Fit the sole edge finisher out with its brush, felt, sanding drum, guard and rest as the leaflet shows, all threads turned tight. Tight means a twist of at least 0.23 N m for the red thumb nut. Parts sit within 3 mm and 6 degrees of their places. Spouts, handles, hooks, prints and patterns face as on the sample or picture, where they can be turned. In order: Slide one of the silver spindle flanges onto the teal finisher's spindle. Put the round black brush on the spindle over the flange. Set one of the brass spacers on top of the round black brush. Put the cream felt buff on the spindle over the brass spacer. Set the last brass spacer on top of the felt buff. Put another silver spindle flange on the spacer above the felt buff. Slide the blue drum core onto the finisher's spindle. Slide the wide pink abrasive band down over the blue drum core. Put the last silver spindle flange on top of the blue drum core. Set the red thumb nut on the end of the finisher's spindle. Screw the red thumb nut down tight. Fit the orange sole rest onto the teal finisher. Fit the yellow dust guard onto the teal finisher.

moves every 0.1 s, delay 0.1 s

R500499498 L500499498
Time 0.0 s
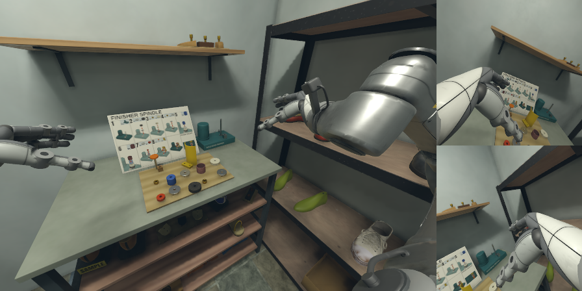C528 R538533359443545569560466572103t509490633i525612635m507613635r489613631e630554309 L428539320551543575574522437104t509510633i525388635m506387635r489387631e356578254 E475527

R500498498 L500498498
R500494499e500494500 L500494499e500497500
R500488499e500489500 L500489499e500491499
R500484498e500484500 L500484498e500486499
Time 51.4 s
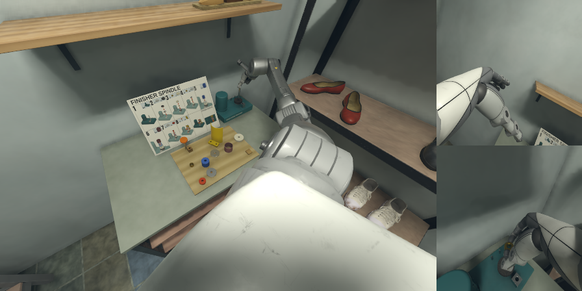C551 R536627474458588520544500590007t517534622i518567624m507548573r489545565e570596357 L393530279510543590595522479104t509510633i525388635m506387635r489387631e360570186 E447550

R501507498
R500509498
R500516498
R500524498
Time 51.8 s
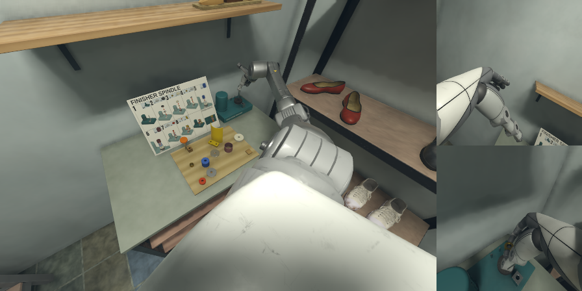C550 R536632474458588520544500590007t517534622i518567624m507548573r489545565e570598356 L393530279510543590595522479104t509510633i525388635m506387635r489387631e360570186 E447550

R500529498
R500531499
R500530498
R500524498
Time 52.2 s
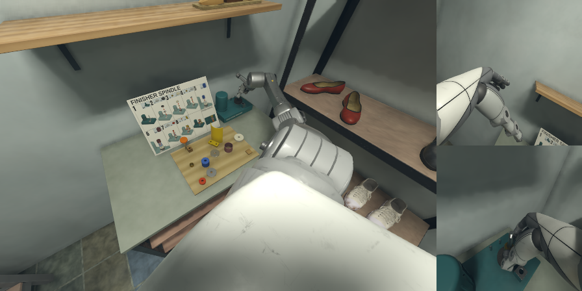C551 R536646473458588520544500590007t517533622i518567624m507548573r489545565e567602355 L393530279510543590595522479104t509510633i525388635m506387635r489387631e360570186 E447550

R500517498
R500511499
hold
R500499498
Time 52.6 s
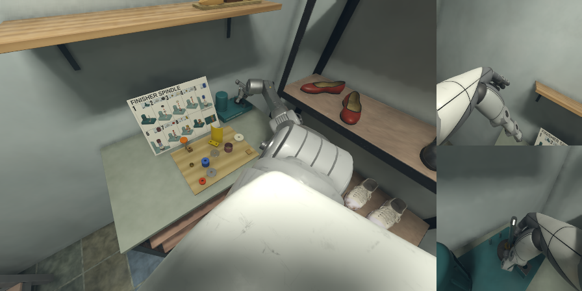C550 R536652474458588520544500590007t517533622i518567624m507548573r489545565e566603355 L393530279510543590595522479104t509510633i525388635m506387635r489387631e360570186 E447550

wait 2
Rt500503499m500500501r500500501
Rt499500502i500502504
Rt496488510i498517511m500500503r500499502
Rt494471513i497535512m500500505r500499503
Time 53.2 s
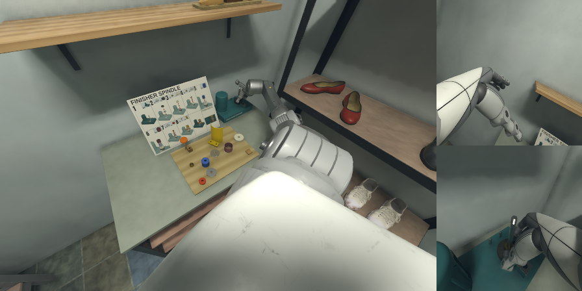C550 R536652473458588521544500590008t517533623i518568626m507547574r489545565e566603355 L393530279510543590595522479104t509510633i525388635m506387635r489387631e360570186 E447550

Rt493462509i497543507m500500506r500499505
Rt494467503i499531500
Rt497480498i501512498r500500503
Rt499491498i501503499
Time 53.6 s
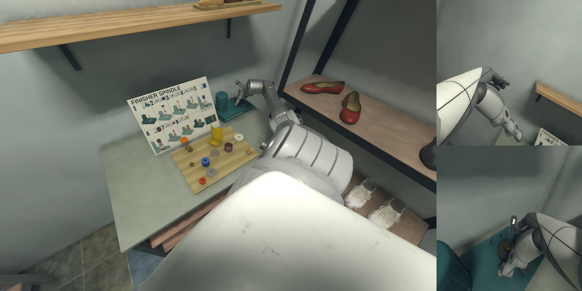C551 R536652473458588520544500590066t510496635i515609635m507547580r489544570e566604355 L393530279510543590595522479104t509510633i525388635m506387635r489387631e360570186 E447550

hold
R501495497t500501500i500497501
R500488497t501506500i500493501
R501481495500500501500t501510501i500489501
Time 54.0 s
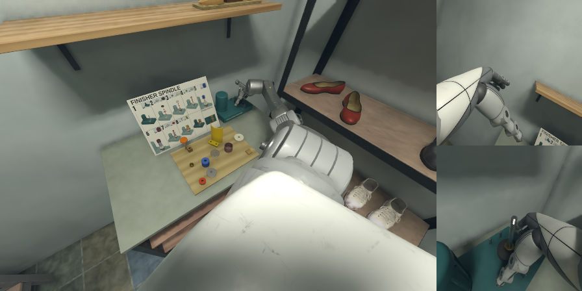C550 R536651473458588520544500590071t509492633i516610635m507547580r489544571e567603355 L393530279510543590595522479104t509510633i525388635m506387635r489387631e360570186 E447550

R503479482500499502500t502511500i500489500
R505481467501497504500t502511500i500490500
R506490455502497505500t500501500i500499500
R507500449502497505500t500505500i500494500m500500499r500500499
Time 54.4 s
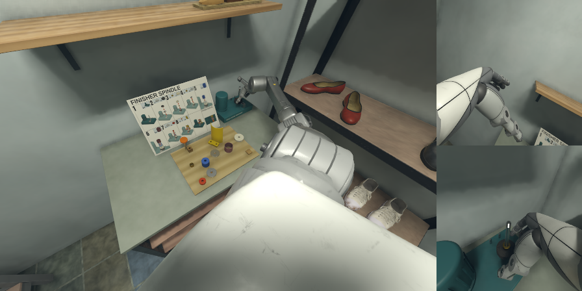C551 R537643464454587521542500591050t511505634i516596636m507547580r489544571e580606344 L393530279510543590595522479104t509510633i525388635m506387635r489387631e361570186 E447550

R507506447502496506500t500502500i500499500m500499500r500499500
R507507448501496506500t501504500i500496500e527518455
R507507447501496506500t500501500m500500501r500500501e523518453
R506506447502496506500t500505500i500494500m500500499r500501499e522514452
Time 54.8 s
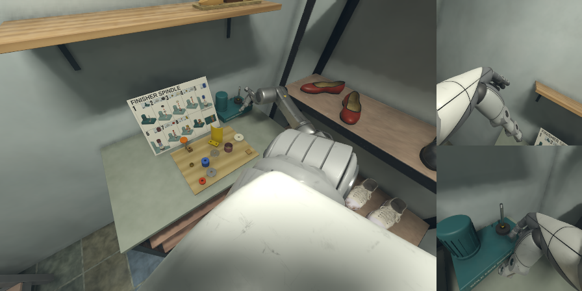C550 R539645442447582521538500593047t511507634i516594636m507547580r489543571e592613324 L393530279510543590595522479104t509510633i525388635m506387635r489387631e360570186 E447550

R507506447502496506500t500502500i500499500m500501500r500501500e520511452
R507506447501496506500t500504500i500497500m500500499e518509451
R507507447501496506500t500499500i500502500m500500501e516507450
R507507448502496506500
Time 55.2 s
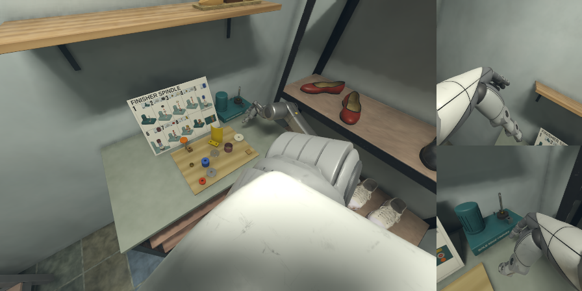C550 R541648419440577521533500594042t512510634i516590636m507547579r489544571e600618303 L393530279510543590595522479104t509510633i525388635m506387635r489387631e360570187 E447550

R507506450502496506500t500499500r500499500
R506505454501497506500
R505504465501498505500
R503503477501498503500
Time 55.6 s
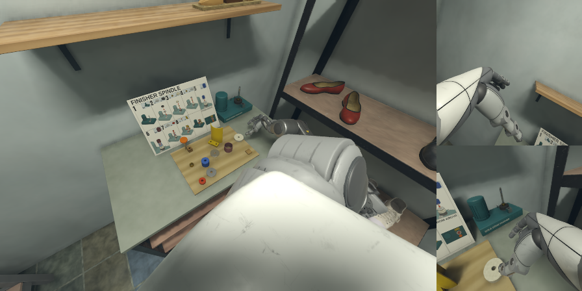C550 R543650399433572520529500596044t512509634i516592636m507547580r489543571e605617284 L392530279510543590595522479104t509510633i525388635m506387635r489387631e360570187 E447550

R501501488
hold
R501500499
hold
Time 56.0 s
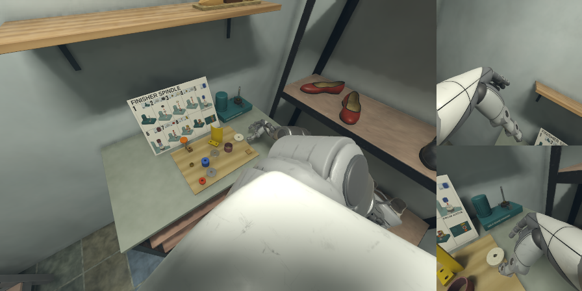C550 R544651395432571520528499596044t512509634i516592636m507547580r489543571e606616281 L392530279510543590595522479104t509510633i525388635m506387635r489387631e360570187 E447550

R499500499
R493505501
R486511503e487513506
R481516505e483517508
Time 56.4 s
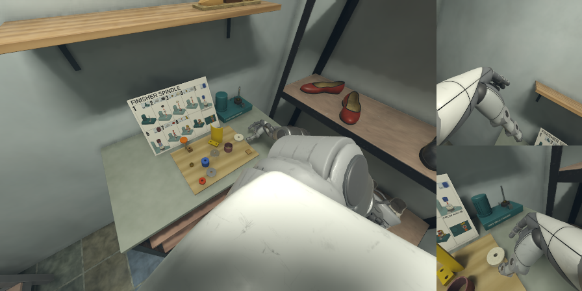C550 R542653396432571520527500596044t512510634i516592636m507547580r489543571e603619282 L392530279510543590595522479104t509510633i525388635m506387635r489387631e360570187 E447550

R480518506e483516509
R484516504e486513507
R489512502e489509504
R492511500e491507503
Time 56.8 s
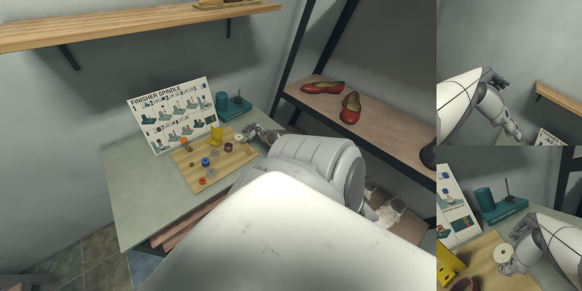C550 R534661398432570520527500596044t512509634i516592636m507547580r489543571e597624285 L392530279510543590595522479104t509510633i525388635m506387635r489387631e360570187 E447550

R494509500e493506503
R497505500e496504502
Re498501501
hold
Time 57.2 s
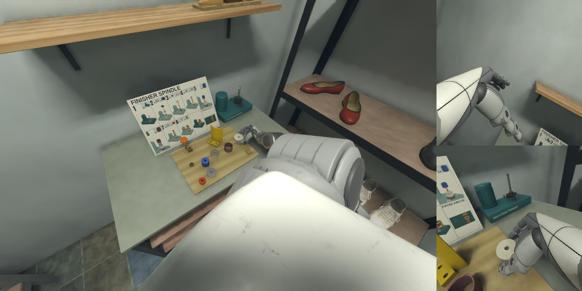C550 R532664399432570520528500596044t512509634i516592636m507547580r489543571e596626286 L392530279510543590595522479104t509510633i525388635m506387635r489387631e360570187 E447550

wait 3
R501500499
hold
hold
R501500500500500500500t500501500i500497500
Rt500503500i500496500
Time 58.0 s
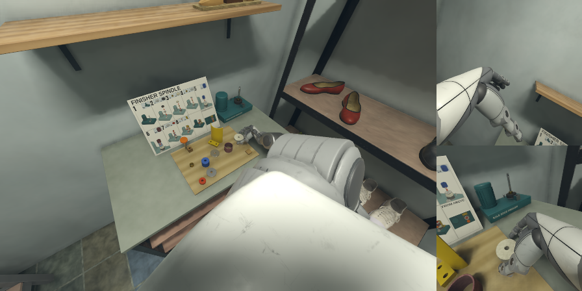C550 R532664399432570520528500596043t512509634i516592636m507547580r489543571e596626286 L392531279510543590595522479104t509510633i525388635m506387635r489387631e360570187 E447550

Ri500496500
Ri500495500
Ri500495500
Rt500503500i500495500
Ri500495500
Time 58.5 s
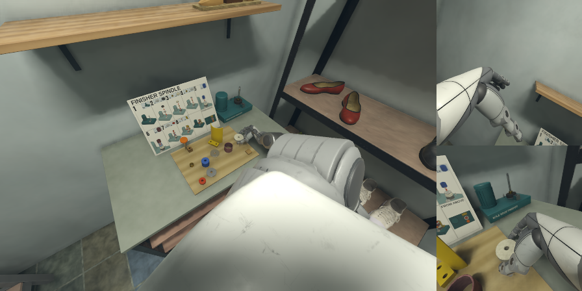C550 R532664399432570519528500596039t512511634i516585636m507547580r489543571e596626286 L392531279510543590595522479104t509510633i525388635m506387635r489387631e360570187 E447550

Ri500494500
Rt500503500i500494500
Ri500497500
Rt500503500i500496499m500500499
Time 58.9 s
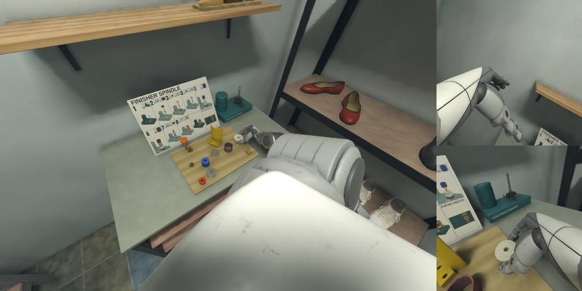C550 R532664399432570519528500596035t512512634i516580636m507547580r489543571e596626286 L392531279510543590595522479104t509510633i525388635m506387635r489387631e360570187 E447550

Rt500508499i501492498m500500497r500501498
Rt500512499i501488497m500500496r500500497
Rt500512499i501490498r500500497
Rt501514499i501489498m500500497r500500497
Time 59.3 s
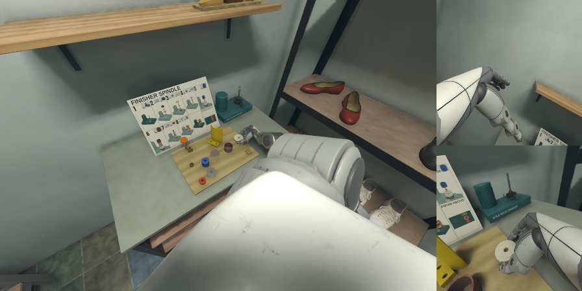C550 R532664399432570520528500596034t512512634i516578635m507547577r489543568e596626286 L392531279510543590595522479104t509510633i525388635m506387635r489387631e360570187 E447550

Rt500513499m500500497r500500497
Rt500513499m500500497r500500497
Rt500512499m500500497r500501497
Rt500512499m500500497r500501497
R500495499t500512499m500500497r500501497
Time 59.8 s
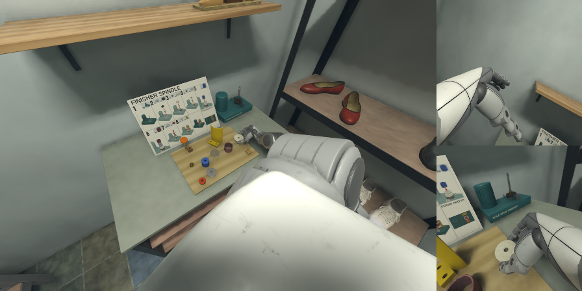C550 R532664399432570520528500596034t512512634i516578635m507547573r489544564e596626286 L392531279510543590595522479104t509510633i525388635m506387635r489387631e360570187 E447550

R500486499t500512499m500500497r500501497
R501474503t500513499m500501497
R502463510t500513499r500501498e506493515
R501461520500501500500t500513499r500502499e502495524
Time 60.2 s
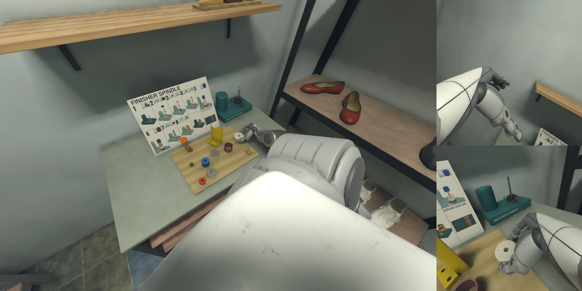C550 R532657400432571520528500596034t512512634i516578635m507548569r489545561e598624288 L392530279510543590595522479104t509510633i525388635m506387635r489387631e360570187 E447550

R502466532500504500500t500513499m500501499e495498532
R502472541500507500500t500513499r500501500
R503477544500507500500t500513499
R503480545500506500500t500513499
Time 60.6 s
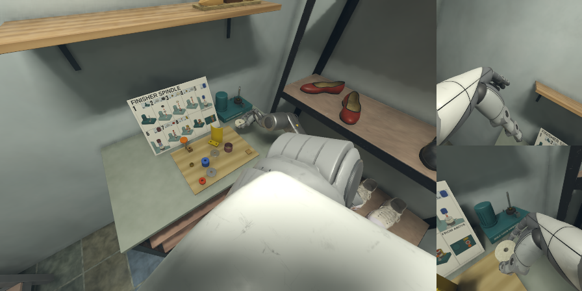C550 R533643415433570524534501594035t512512634i516578635m507549568r489547560e595622304 L392530279510543590595522479104t509510633i525388635m506387635r489387631e360570187 E447550

R503480545501506500500t500513499e485495540
R503480544501507500500t500513499e483495539
R502480544501507499500t500513499e483492540
R502480545500507499500t500513499e482489540
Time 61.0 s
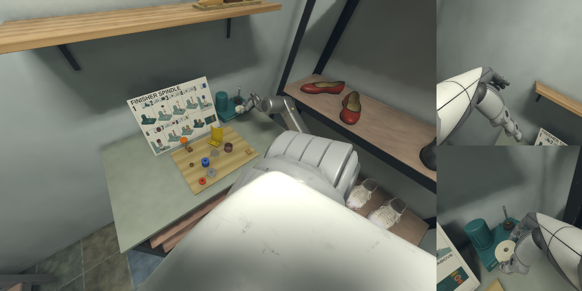C550 R535635436435570530542501591035t512513634i516578635m507549568r489547560e589619321 L393530279510543590595522479104t509510633i525388635m506387635r489387631e360570187 E447550

R503480545500507500500t500513499e481486539
R503480545501506500500t500513499e480484538
R502480545501506499500t500513499e479483538
R502482542501507499500t500513499e479482536
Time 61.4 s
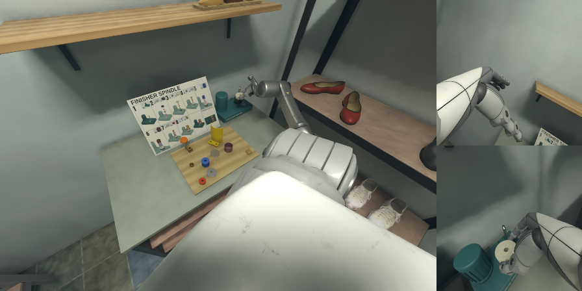C550 R536627456438570535550501587034t512513634i516578635m507549568r489547560e581612338 L393530279510543590595522479104t509510633i525388635m506387635r489387631e360570186 E447550

R502483538501506499500t500513499e479482532
R502490529500505499500t500513499
R501500516t500513499
R501505506t500513499
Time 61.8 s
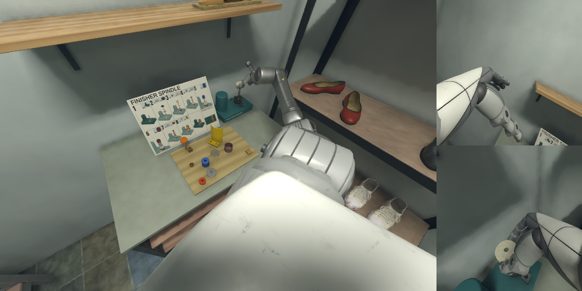C551 R538621472441571539557501582034t512513634i516578635m507549568r489547560e575606348 L393530279510543590595522479104t509510633i525388635m506387635r489387631e361570186 E447550

R500503501501501500500t500513499
Rt500513499
Rt500513499
Rt500513499
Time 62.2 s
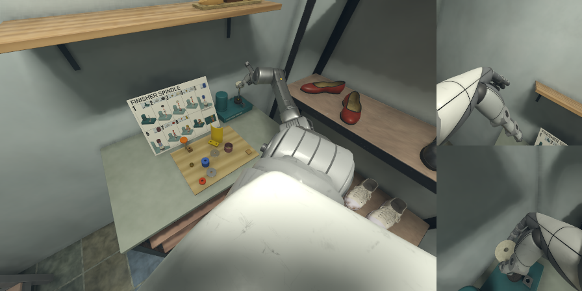C550 R537623473442570540557500582034t512513634i516578635m507549568r489547560e574606349 L393530279510543590595522479104t509510633i525388635m506387635r489387631e360570186 E447550

Rt500513499
Rt500513499
R501498498t500513499
Rt500513499
Rt500513499
Rt500513499
Rt500513499
Rt500513499
R500500499t500513499
R500503500t500513499
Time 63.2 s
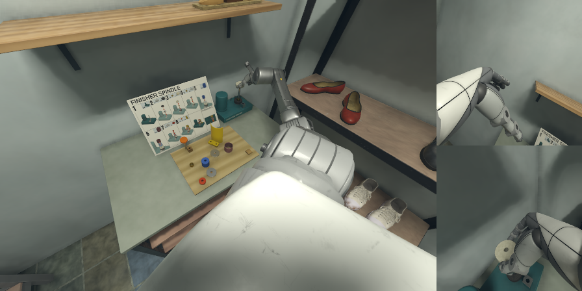C550 R538623473442570541557500582034t512513634i516578635m507549568r489547560e574606348 L393530279510543590595522479104t509510633i525388635m506387635r489387631e360570186 E447550

R500506500t500513499
R500508499t500513499
R500513498t500513499
R500519498t500513499
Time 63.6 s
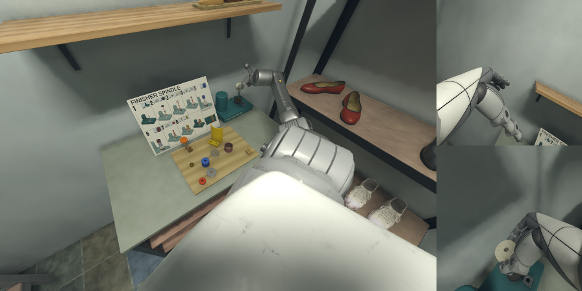C550 R538627474442571540557500582034t512513634i516578635m507549568r489547560e573607348 L393530279510543590595522479104t509510633i525388635m506387635r489387631e360570186 E447550

R500525499t500512499e490510497
R500529499t500512499e488511497
R499527499t500512499
R500522498t500512499
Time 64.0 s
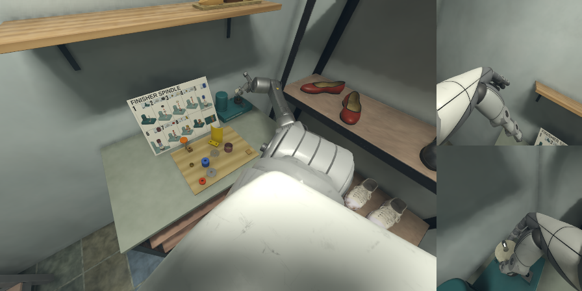C550 R538639474442571540557501582034t512513634i516578635m507549568r489547560e570611347 L393530279510543590595522479104t509510633i525388635m506387635r489387631e360570186 E447550

R500515498t500512499
R500510498t500512499
R500504498t500512499
Rt500512499
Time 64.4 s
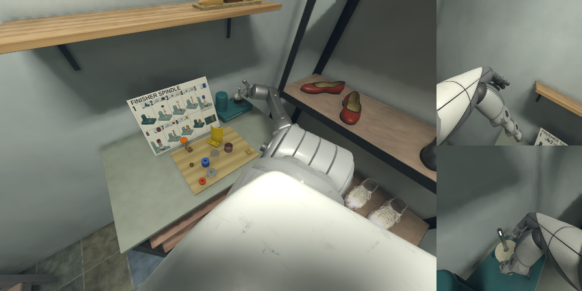C551 R537645474442570540557500582034t512513634i516578635m507549568r489547560e569612346 L393530279510543590595522479104t509510633i525388635m506387635r489387631e360570186 E447550

Rt499512499
Rt499512499
Rt499512499
Rt499509500i501495500m500500501
Rt498499502i500510503m500499504r500499502
Rt497488502i500521502m500499506r500498505
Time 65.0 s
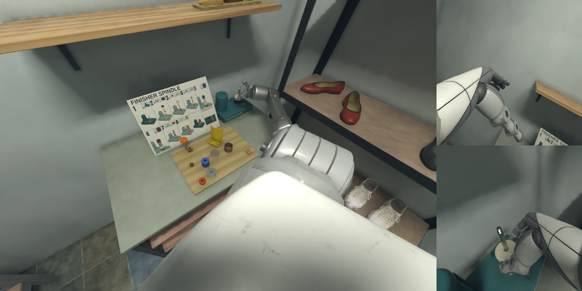C550 R538646473442571540557500582035t512513635i516581636m507549569r489547561e569613346 L393530279510543590595522479104t509510633i525388635m506387635r489387631e360570186 E447550

Rt497484500i500531498m500498509r500497508
Rt497481497m500499509r500499506
Rt498487497r500499506
Rr500499504
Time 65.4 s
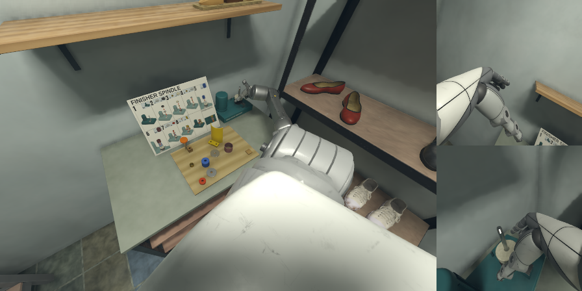C551 R537646473442571540557500582069t509493634i516611635m507547579r489544569e569613346 L393530279510543590595522479104t509510633i525388635m506387635r489387631e361570186 E447550

hold
R500497499t500504501i500498501
R500488499t501507501i500495501
R500477499t502510501i500492501e502496503
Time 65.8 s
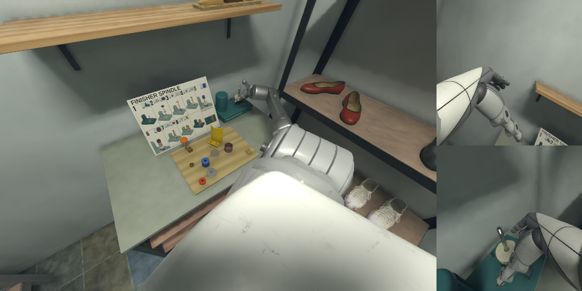C551 R537644474442570541557500582068t509494634i516609635m507547580r489543571e569612346 L393530279510543590595522479104t509510633i525388635m506387635r489387631e361570186 E447550

R500464498t502510500i500491500e505492504
R499453497t502509500i500490500e508488506
R496450491t502509498i500490498e511488503
R492454483500499500500t502509494i500489494e512491500
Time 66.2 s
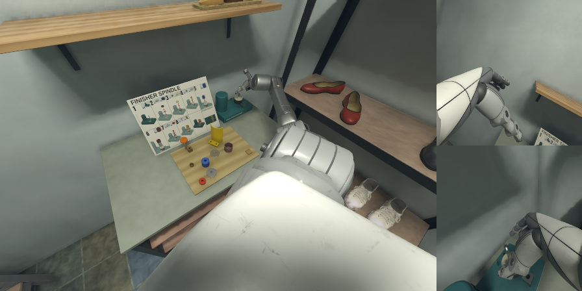C551 R537626472442570541558500582049t511506634i516596635m507547580r489543571e573608347 L393530279510543590595522479104t509510633i525388635m506387635r489387631e360570186 E447550

R489468477500494499500t502510491i500489491e512495496
R486485474500489497500t502510490i500490490e512500492
R482498467500486497500t502510493i500491493e513505487
R478504460500485497500t502510496i501491497e514508482
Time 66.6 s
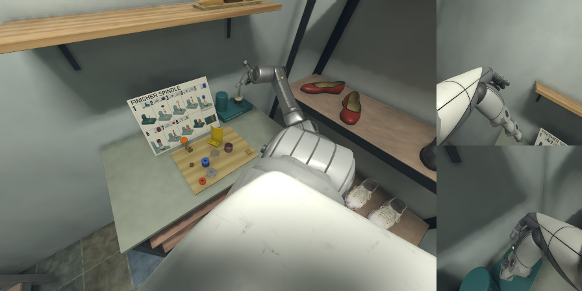C550 R530618461440573533547498588029t514519623i516582624m507547580r489543571e580608343 L393530279510543590595522479104t509510633i525388635m506387635r489387631e360570186 E447550

R476507455500485497500t501507499i500496500e514509481
R475508453500484497500i501496500e513509481
R475508453500484497500t498495503i500498499m500500499r500500499e511508482
R475508454500485497500t498492502i500498500m499500500r500501500e510506484
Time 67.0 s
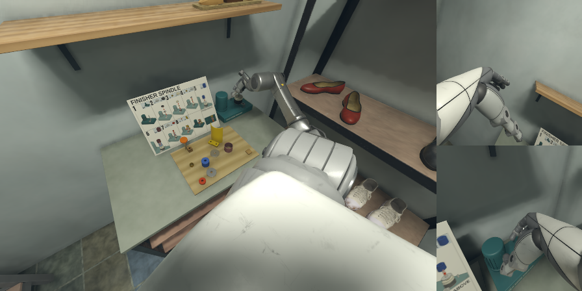C550 R519622441438576520526495596021t515524623i517576623m507547580r489543571e585612334 L393530279510543590595522479104t509510633i525388635m506387635r489387631e360570186 E447550

R475509454499485497500t500496499e509505485
R475509454499485497500t500502498m500500501r500500501e508504487
R474509454500484497500e507504488
R474508453500484497500t501505500e506503489
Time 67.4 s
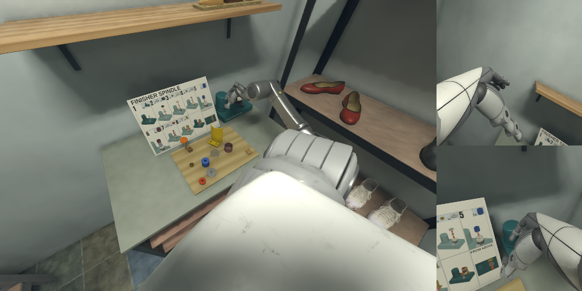C550 R508626422440579507505494600023t515522622i517575624m507547580r489544572e590614328 L393530279510543590595522479104t509510633i525388635m506387635r489387631e360570187 E447550

R474508453499485497500t500502499i500498499r500500499e505502491
R475509454499485496500t500505499i501495498m500500498r500500498e504502493
R474509454500485497500t500502500i500501500m499500500r500500499e502502495
R474508454500485497500t500502500i500499500m500500499e501502496
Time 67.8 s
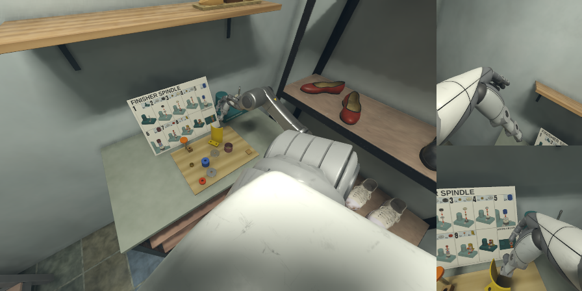C550 R497630402444583495483495598017t516526622i518572622m507547579r489543570e592615324 L393530279510543590595522479104t509510633i525388635m506387635r489387631e360570187 E447550

R475508453499485497500i499503501m500500501r500500501e500502498
R474508453499485497500e498502500
R474508454500485497500e496502502
R474507454500484497500e494502504
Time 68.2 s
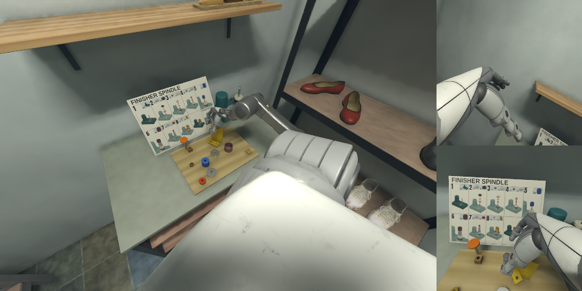C550 R485634382451586483462496592018t516526622i517575623m507547580r489543571e591616323 L393530279510543590595522479104t509510633i525388635m506387635r489387631e360570187 E447550

R475508456500484496500e492502507
R477509460500484496500e490502509
R480514465499486497500
R483521470499489498500
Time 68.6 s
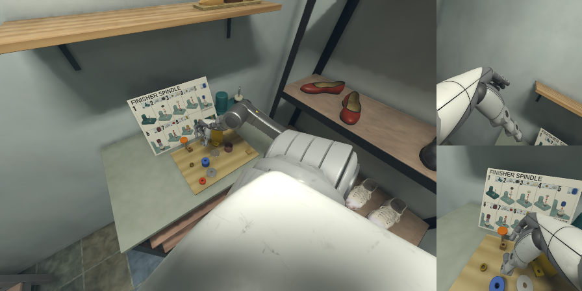C550 R476639365461588474443499582018t516526622i517575624m507547580r489543571e588617325 L393530279510543590595522479104t509510633i525388635m506387635r489387631e361570187 E447550

R487531477
R492537483500498500500e493517483
R496532490e495514484
R499522496e497508490
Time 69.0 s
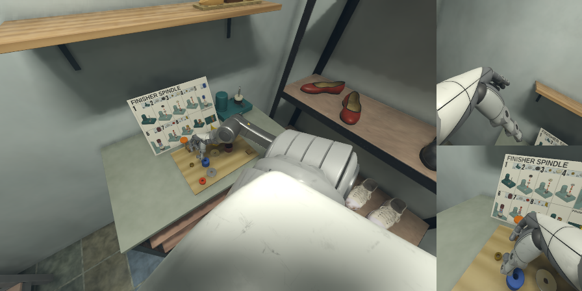C550 R472653357463588471438500579018t516526622i517575624m507547580r489543571e586623320 L393530279510543590595522479104t509510633i525388635m506387635r489387631e361570187 E447550

R501511499
hold
hold
hold
R495508496
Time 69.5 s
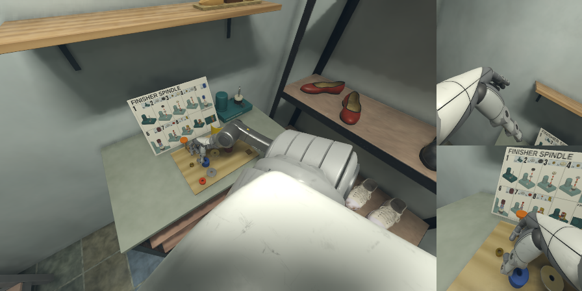C550 R472656357463588471438500579018t516526622i517575624m507547580r489543571e586623319 L393530279510543590595522479104t509510633i525388635m506387635r489387631e361570187 E447550

R490516493
R490518492
R493516493
R495514495
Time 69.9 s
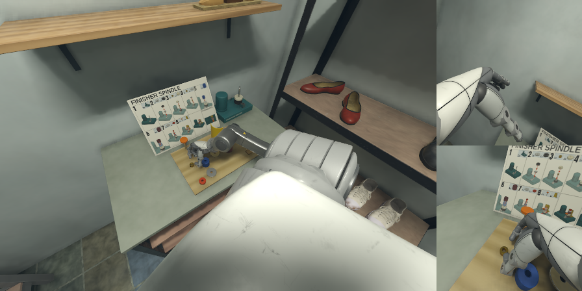C550 R468663355463588471438500579018t516526622i517575624m507547580r489543571e582627316 L393531279510543590595522479104t509510633i525388635m506387635r489387631e361570187 E447550

R497512497
R499507498e498500502
Re500499504
R500499499
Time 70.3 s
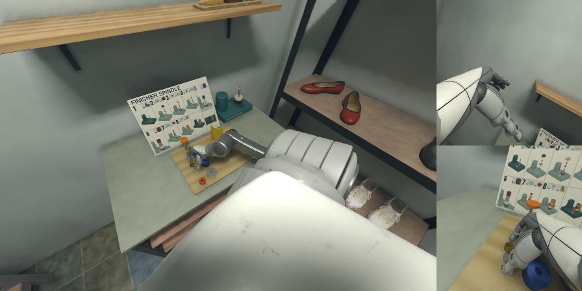C550 R467667354463588471438500579018t516526622i517575623m507547580r489543571e582627317 L393530279510543590595522479104t509510633i525388635m506387635r489387631e361570187 E447550

hold
Rt500501500i500498500
Rt501504500i501495500
R500499499
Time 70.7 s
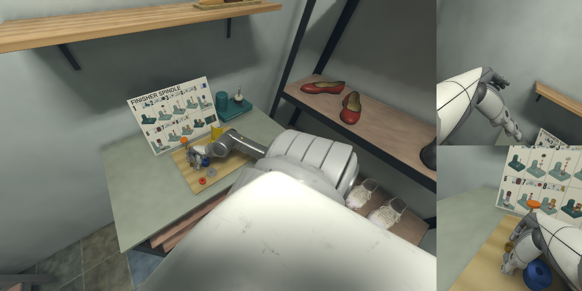C550 R466667354463588471438500579016t516527622i517574624m507547580r489543571e582627317 L393530279510543590595522479104t509510633i525388635m506387635r489387631e361570187 E447550

Rt501504500i501495500
Rt500504500i500495500
Rt500504500i500495500
Rt500504500i500495500
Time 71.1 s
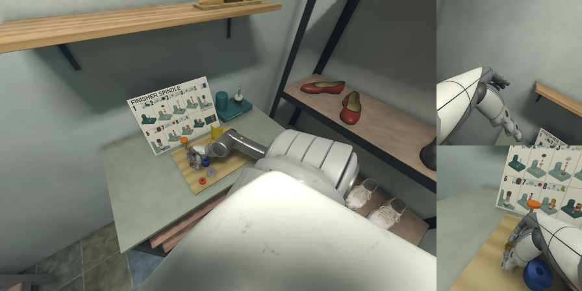C550 R466667354463588471438500579009t517532622i518568624m507547580r489543571e582627317 L393530279510543590595522479104t509510633i525388635m506387635r489387631e361570187 E447550

Rt500500501i500499499
Rt500503499i501497498m500500499r500500499
Rt500505498i501495497m500500496r500500497
Rt500505498
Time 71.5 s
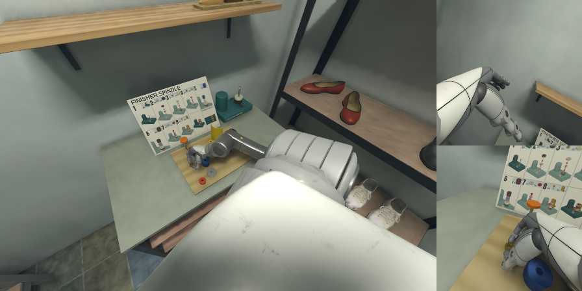C550 R466667354463588471438500579008t517533622i519567623m507547579r489544570e582627317 L393530279510543590595522479104t509510633i525388635m506387635r489387631e361570187 E447550

Rt500505499i500495499m500500496r500500497
Rt500505499m500500497r500500497
Rt500505499m500500497r500500497
Rt500506499i501494498m500500497r500500497
